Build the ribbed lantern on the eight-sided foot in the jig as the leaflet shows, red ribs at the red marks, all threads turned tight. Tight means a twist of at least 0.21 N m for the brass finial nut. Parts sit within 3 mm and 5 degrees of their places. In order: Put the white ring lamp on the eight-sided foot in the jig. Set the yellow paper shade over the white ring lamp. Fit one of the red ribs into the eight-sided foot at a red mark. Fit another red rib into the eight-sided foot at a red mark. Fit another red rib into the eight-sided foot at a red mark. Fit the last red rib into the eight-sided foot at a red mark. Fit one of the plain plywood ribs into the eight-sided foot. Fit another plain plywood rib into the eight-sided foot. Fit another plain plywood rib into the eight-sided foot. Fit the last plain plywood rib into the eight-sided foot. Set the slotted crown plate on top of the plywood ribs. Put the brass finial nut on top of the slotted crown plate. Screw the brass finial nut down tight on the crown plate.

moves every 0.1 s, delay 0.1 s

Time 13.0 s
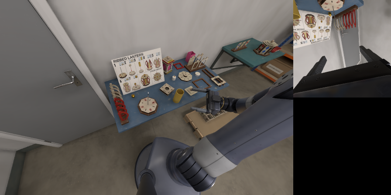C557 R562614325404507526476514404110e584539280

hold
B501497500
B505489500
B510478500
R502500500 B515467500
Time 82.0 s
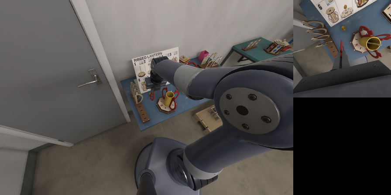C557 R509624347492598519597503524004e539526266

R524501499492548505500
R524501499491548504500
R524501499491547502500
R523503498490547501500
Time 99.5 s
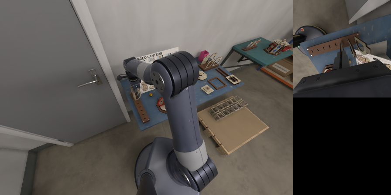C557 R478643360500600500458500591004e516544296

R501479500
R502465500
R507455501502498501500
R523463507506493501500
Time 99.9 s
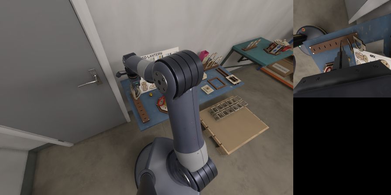C557 R478635360500600501458499591004e518542294

R541476513511487502500
R553490517513484502500
R558497518512483500500
R558501518509482498500
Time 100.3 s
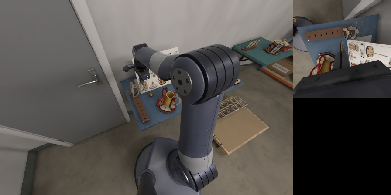C557 R494624366496599514444486582004e528534286

R559501517506481497500
R560501516502482496500
R560501514498482496500
R560502513494482495500
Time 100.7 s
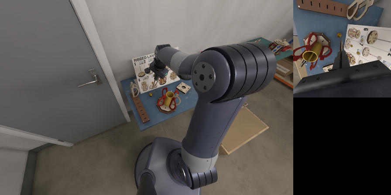C557 R519624373494598521424482562004e538532286

R558502510490482494500
R550501495488483495500
R535503478488486496500
R514511469493491497500
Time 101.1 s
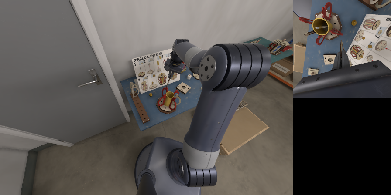C557 R541625377497600509410493544004e545536293

R498520470
R494522480
R497519492
R500511498
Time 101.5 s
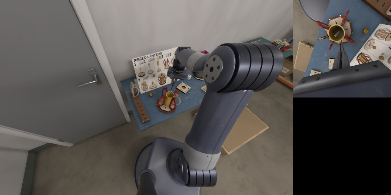C557 R546633366500600501406500534004e546535291

hold
hold
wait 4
R500500499
R500502497
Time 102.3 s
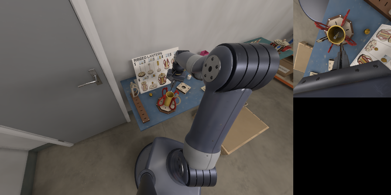C557 R545635365500600501406500534004e546535291

R500503495
R500503494
R500504496
R500504499
